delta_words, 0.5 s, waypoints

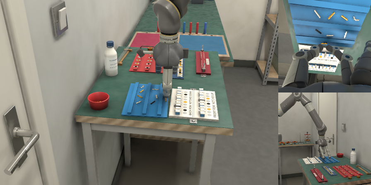R 93 486 894, 0 100 0, 7 0 100, 8, tips 0 -17 176, 30 125 157, 0 15 178, -30 125 157. Base. Camera 536, 0 49 87, 100 1 0

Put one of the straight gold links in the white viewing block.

R down 18 tipaway 0t500500500i500500500m500501500 B500500500
